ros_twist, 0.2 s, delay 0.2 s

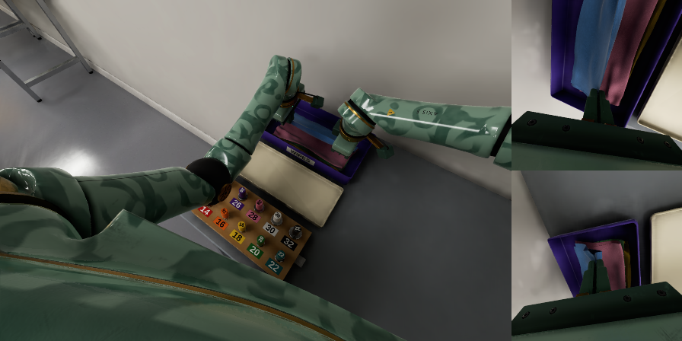R 573 -63 80, 36 -10 -93, -90 22 -38, 2. L 620 122 76, 36 -9 -93, -90 23 -37, 2. Base. Camera 122 26 578, 48 20 -86, 39 -92 0

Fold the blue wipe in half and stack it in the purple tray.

right_twist: {linear: {x: -0.039, y: 0.010, z: -0.041}, angular: {x: 0.05, y: 0.14, z: 0.00}}
right_gripper: {position: 0.001}
left_twist: {linear: {x: -0.034, y: 0.011, z: -0.037}, angular: {x: 0.03, y: 0.13, z: 0.00}}
left_gripper: {position: 0.000}
cmd_vel: {linear: {x: 0.000, y: 0.000}, angular: {z: 0.00}}
